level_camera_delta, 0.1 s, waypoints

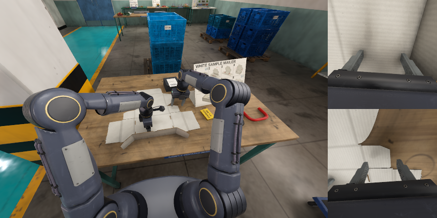R 95 543 556, -13 99 -4, 98 14 16, 66. L -94 577 388, 0 100 0, 16 0 -99, 88. Base. Camera 592, 0 73 68, 100 0 0

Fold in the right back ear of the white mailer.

R493532509502498493500 L499513499500500499499 B500500500
